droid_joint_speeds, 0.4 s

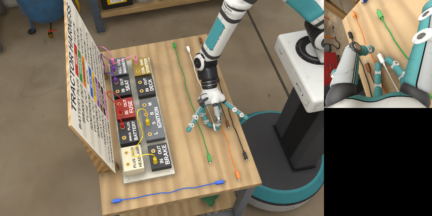R joints 7 38 124 66 50 22, 460 124 29, -2 70 -71, 2 -71 -70, 40, tips 0 -28 146, 112 -36 130, 16 23 147, -17 22 146, -113 -37 129. Torso joints 745. Base. Camera 731 747 1171, -6 -55 -84, -98 18 -5

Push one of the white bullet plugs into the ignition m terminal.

[0.00, 0.02, 0.00, 0.01, -0.01, -0.02, 0.77, 0.000, 0.008, -0.001, 0.000, 0.000, 0.000, -0.004, -0.008, -0.001, 0.005, -0.005, 0.000, 0.000, 0.000, 0.000, -0.001, 0.000, 0.000, 0.000]
